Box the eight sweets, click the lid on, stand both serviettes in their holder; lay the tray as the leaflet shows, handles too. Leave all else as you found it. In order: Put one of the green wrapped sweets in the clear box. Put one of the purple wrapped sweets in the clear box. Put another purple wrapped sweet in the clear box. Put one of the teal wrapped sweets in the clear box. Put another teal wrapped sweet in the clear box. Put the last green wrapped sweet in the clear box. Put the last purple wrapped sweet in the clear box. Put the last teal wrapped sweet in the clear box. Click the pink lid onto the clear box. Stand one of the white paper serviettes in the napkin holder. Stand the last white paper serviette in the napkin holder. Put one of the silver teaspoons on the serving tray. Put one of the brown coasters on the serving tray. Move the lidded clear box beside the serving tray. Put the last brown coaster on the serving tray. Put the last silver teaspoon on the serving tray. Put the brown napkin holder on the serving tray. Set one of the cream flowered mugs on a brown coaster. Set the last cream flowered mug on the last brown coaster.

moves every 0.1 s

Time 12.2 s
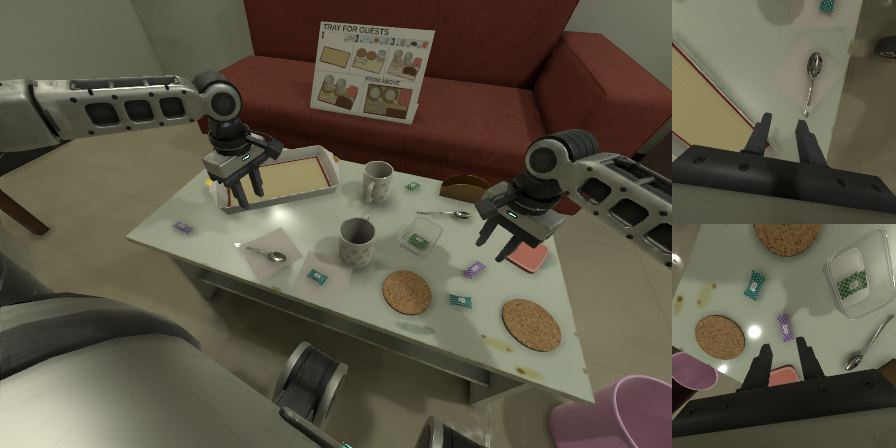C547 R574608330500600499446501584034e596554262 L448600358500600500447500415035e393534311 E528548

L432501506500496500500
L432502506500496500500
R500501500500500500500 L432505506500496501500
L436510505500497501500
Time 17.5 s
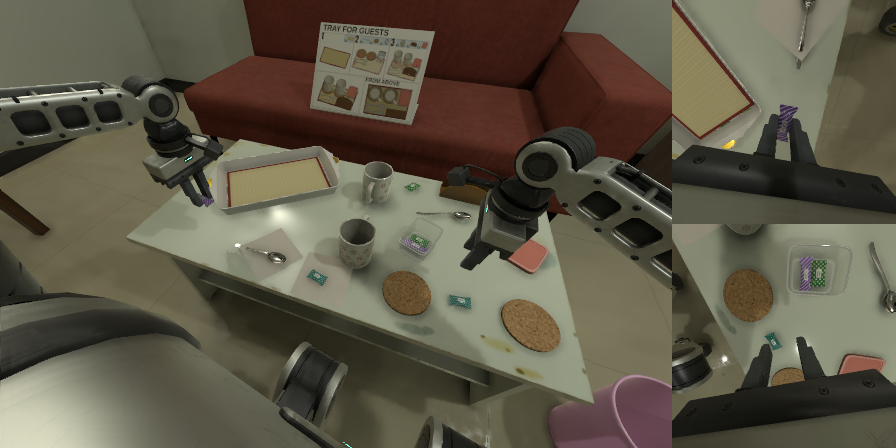C547 R560601319494600504539499592035e600558256 L427601359499600501451500413017e386533301 E528548

R527494451497481495500e518497478 L569498494499504499500e524504533
R520495463497486496500e520494473 L569499493499503500500
R511498478499492498500 L569498494500503500500
L568499493500504499500
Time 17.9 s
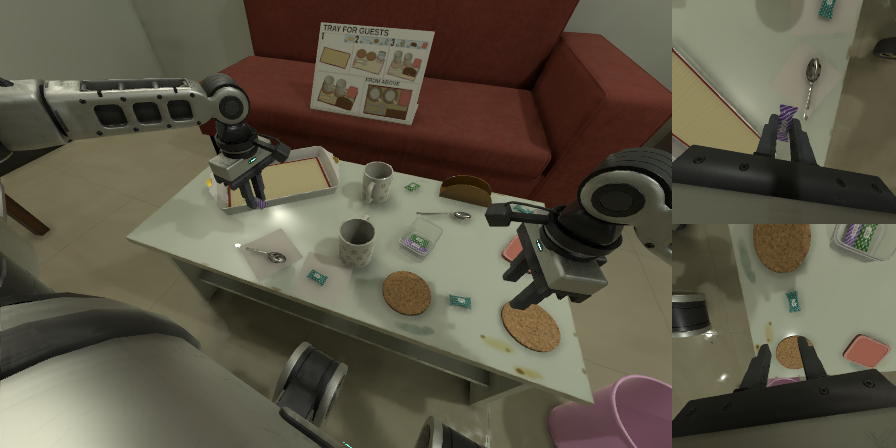C547 R569599302500600501519499598038e610556244 L458600356499600500446500416017e399535317 E528548

R500501499 L568499494500504499500
L568499494500503500500
L568498494500503500500e555500529
L568498494500504499500
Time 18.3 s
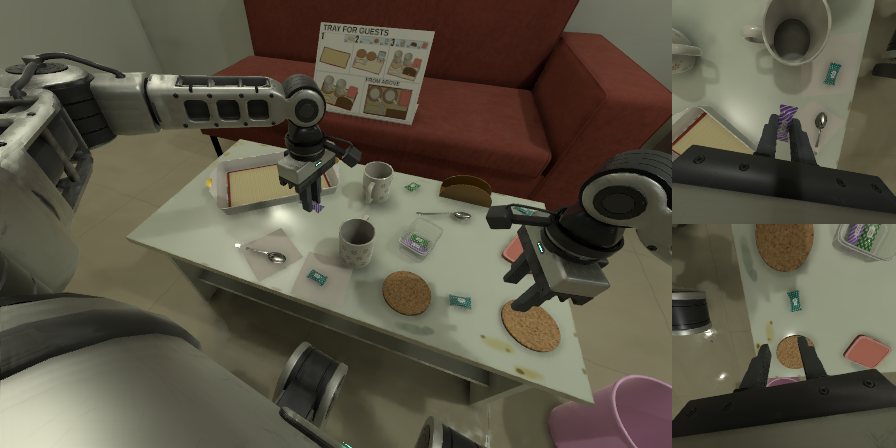C547 R569599302500600500518500598038e610556244 L488600353499600500442499419017e420536331 E528548

L569498494500504499500
L569498493500503500500
L569498494500503500500
L568500494501504499500e564502500
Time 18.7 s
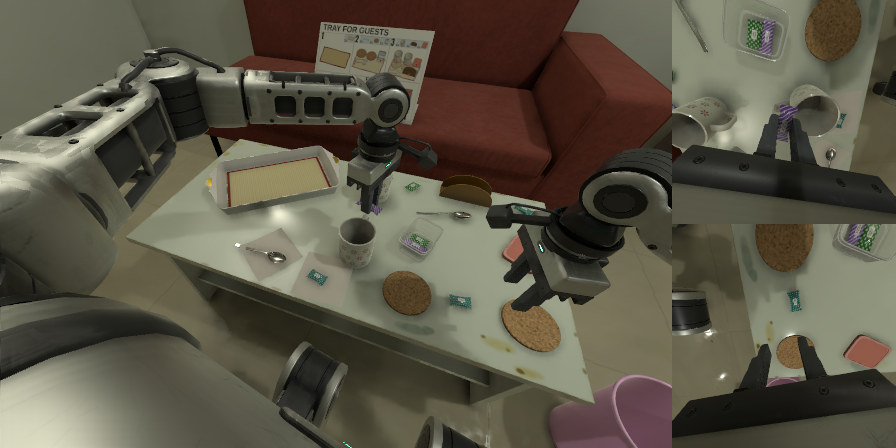C547 R569599302500600500518500598038e610556244 L519598351499600500438499422017e449538337 E528548

L567507494501504499500e564504493
L563515494500504499500e563507487
L544525496
L524529499501501499500
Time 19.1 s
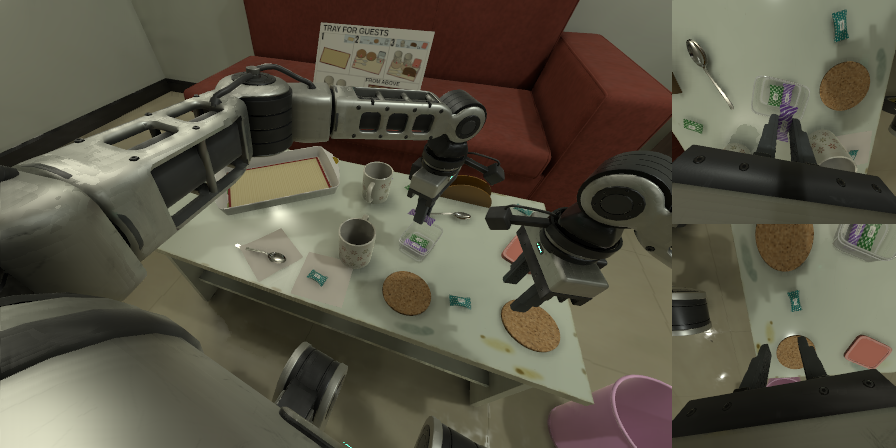C547 R569599302500600500518500598038e610556244 L544605348499600500434499425017e475541332 E528548

L510520500
hold
L499501501
hold
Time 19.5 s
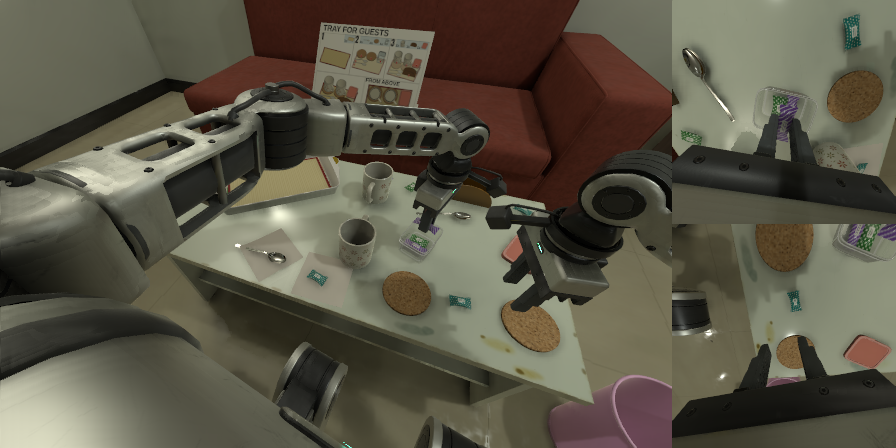C547 R569599302500600500518500598038e610556244 L547610348500600501434500425017e477544330 E528548

hold
hold
L499510500
L499521500
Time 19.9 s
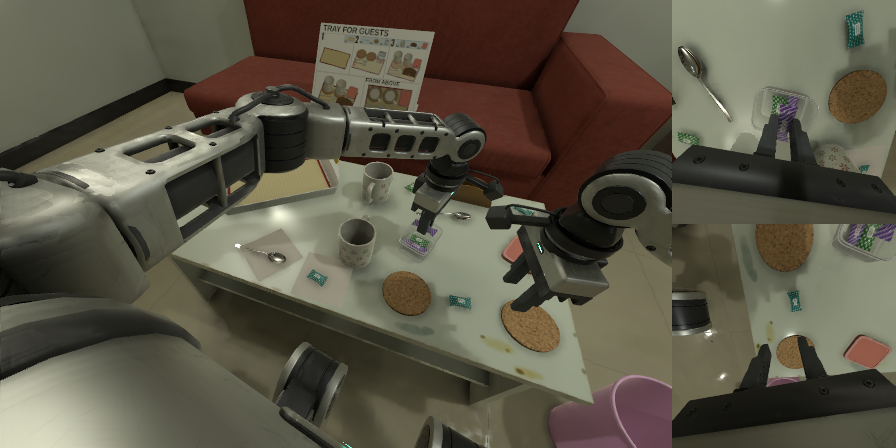C547 R569599302500600500518500598038e610556244 L546613348500600500434500425017e477545330 E528548

L499527500
L499527500500500500500
L500520500
L500512500500499500510
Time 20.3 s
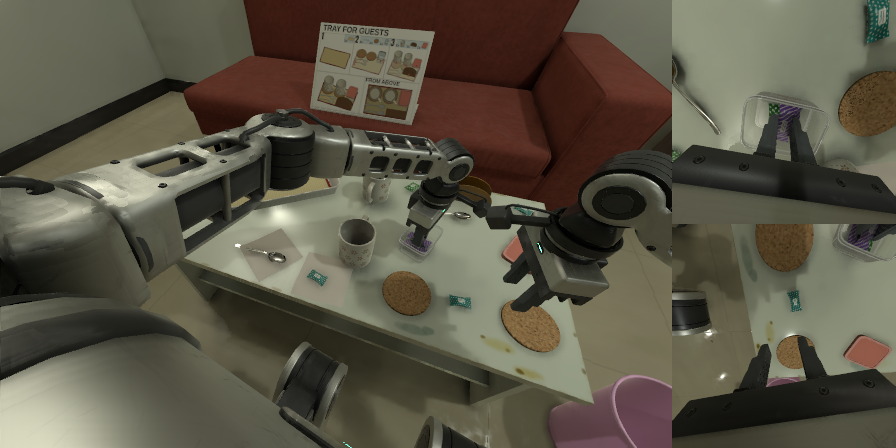C547 R569599302500600500518500598038e610556244 L546623348500600500434500425017e479551328 E528548

L500505500500500500507
hold
hold
L500497500
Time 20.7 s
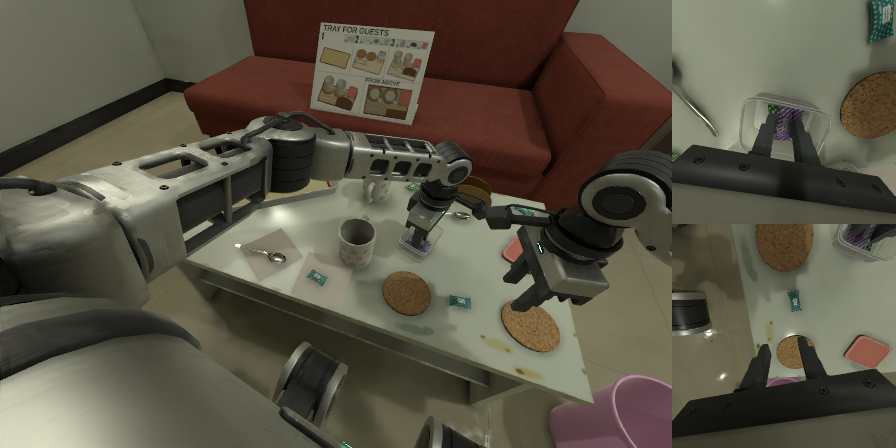C547 R569599302500600500518500598038e610556244 L546624348500600500434500425024e479551328 E528548

L500485500
R499501502 L498471500500499500497
R492509510 L488458498499494500500e483475513
R485519518 L476453495499489500495
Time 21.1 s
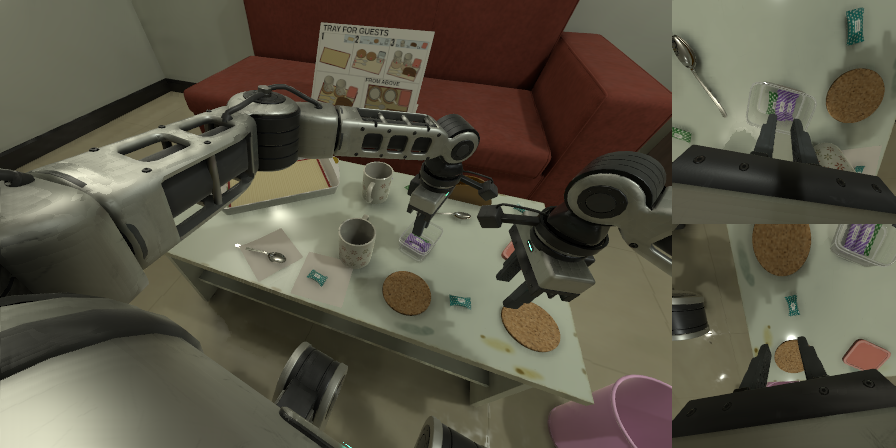C547 R566602305500600500518500598038e608557246 L543609348500600500439500421016e475545331 E528548

R482523521 L460462492499481501500
R483521520500500499500 L447476490498475501495
R489512513 L439487488497472501500
R496504505 L437493487497471501497
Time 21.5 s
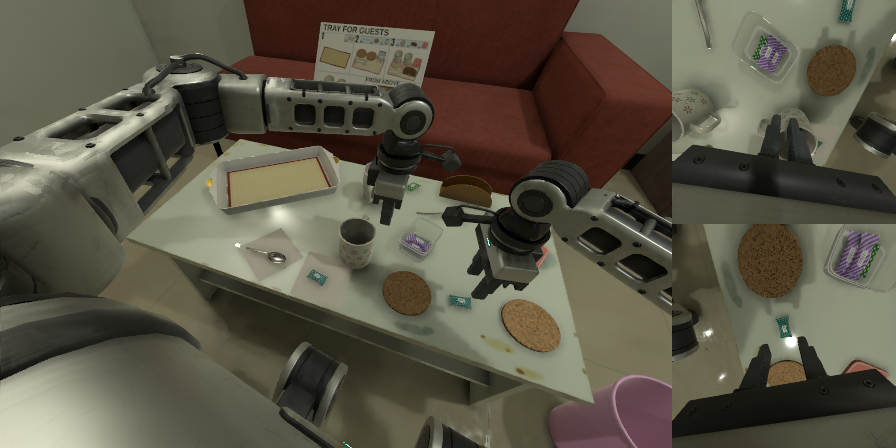C547 R560609312501600499518501598038e601560253 L519599343500600498472498404006e451539336 E528548

L437497487497470501500
L438500487497470501494e437496489
L439507488497471501500
L444515489498474501500
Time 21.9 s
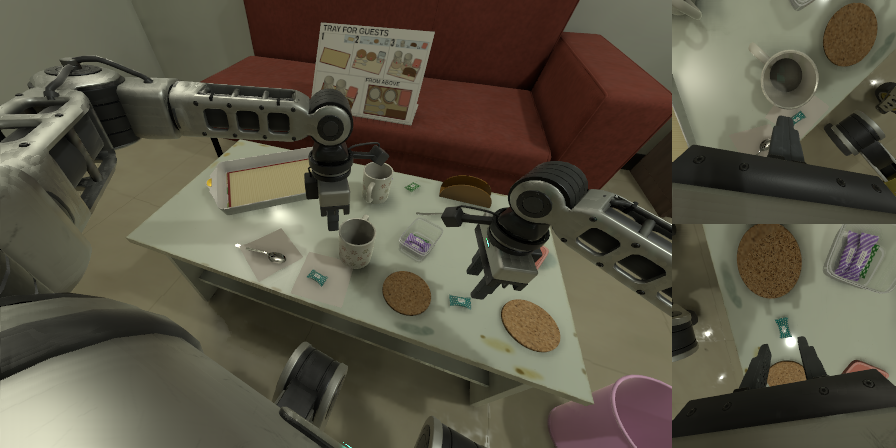C547 R560609312500600500518500598038e601560253 L493601338501600495515495401000e424538332 E528548

L461524492498482501500
L480527495499490500500
L492518498
L497506499
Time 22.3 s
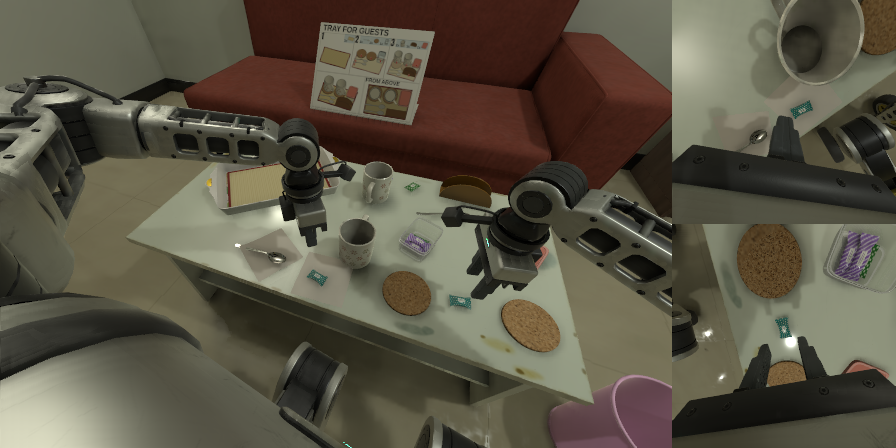C547 R560609312500600500518500598038e601560253 L485610336502600494528494404000e413541327 E528548

hold
hold
R500517500500501500500
R500535500
R500539500500501501500
